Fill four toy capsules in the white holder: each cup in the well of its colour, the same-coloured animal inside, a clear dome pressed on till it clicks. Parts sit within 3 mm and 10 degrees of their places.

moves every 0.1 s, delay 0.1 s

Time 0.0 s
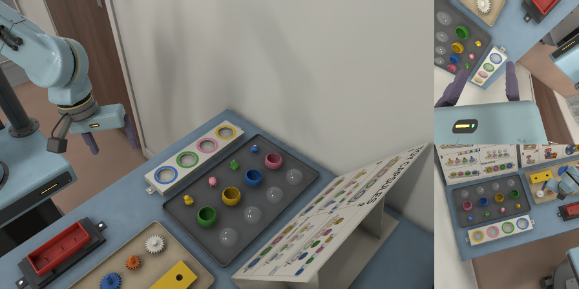C546 R437626366512599490401511489072e362533381

hold
B500500504
B500502513
B500503526
B500505540
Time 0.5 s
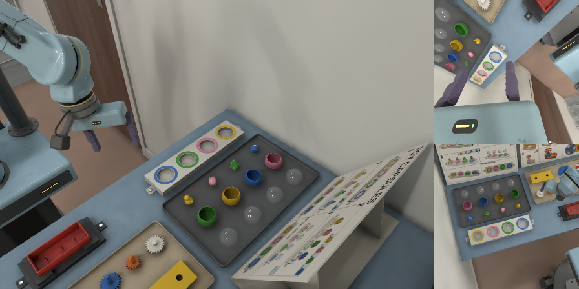C546 R439626371512599491402511485072e363533383

B500506551
B501507561
B501508568
B501509573
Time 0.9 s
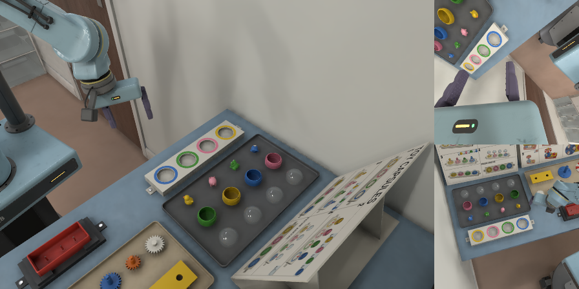C546 R443626393513599493406511468072e367533392

B502509576
B503508576
B503507573
B502507567
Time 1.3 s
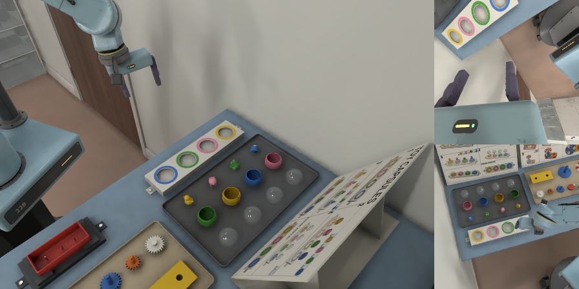C546 R443626422515599496415511448072e369533404

B502506561
B503504550
B503503539
B501502528
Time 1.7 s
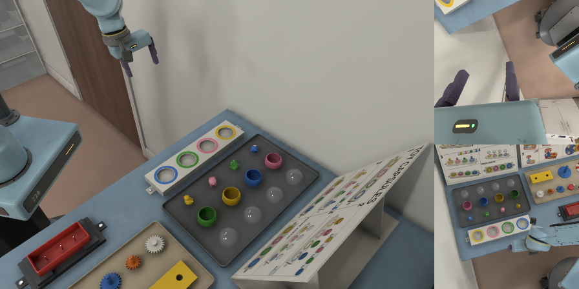C546 R440626441515599499424511435072e369533411

B500501515
hold
hold
hold
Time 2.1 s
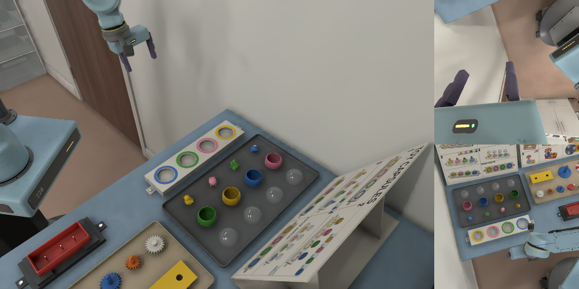C546 R439626444515599499426511433072e369533412

hold
R501499499500500500488
R503494496499499500500
R508490491499498499500
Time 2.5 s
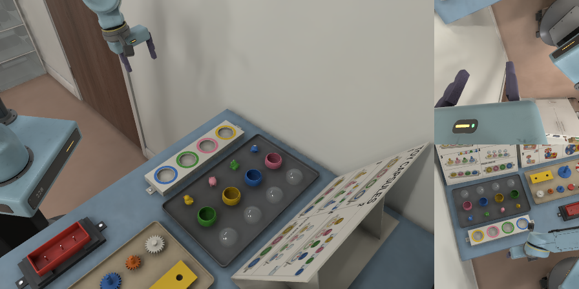C546 R439625443515599499426510433062e369533412

R520497479497495498500
R531508467495493497500
R537516461494492497500
R536518461494492496500
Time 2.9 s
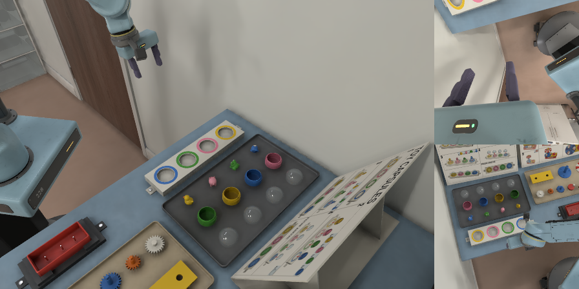C546 R451627431519598494433509426060e375534412

R535520462494492496500
R534521463495492496500
R534523464495492495500
R534523463495493495500
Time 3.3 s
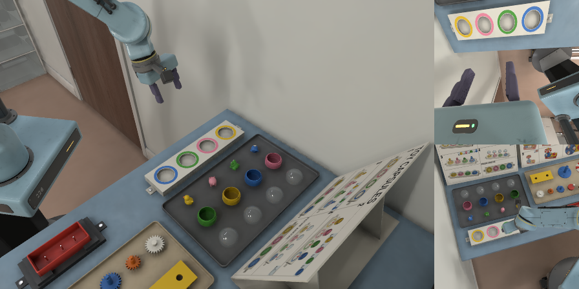C546 R467636415526596489443506418060e388539411

R534524464495493495500
R534524464495492495500
R533525465496492495500
R533525464496492495500
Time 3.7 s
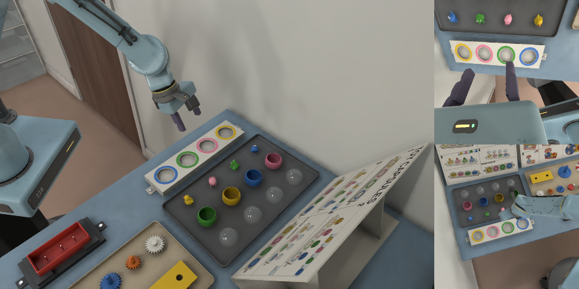C546 R481646400534593486453504412060e402546407

R533527464496492495500
R533527466496493494500
R533528466496493494500
R532529467496492494500
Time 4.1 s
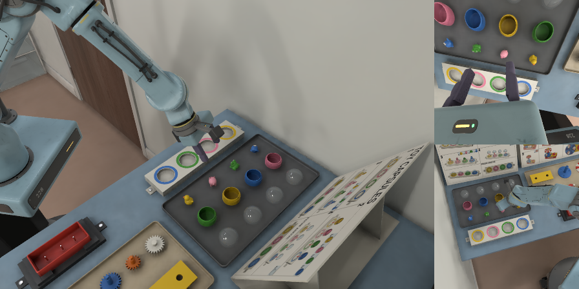C546 R496658384542589484463501407060e416556399

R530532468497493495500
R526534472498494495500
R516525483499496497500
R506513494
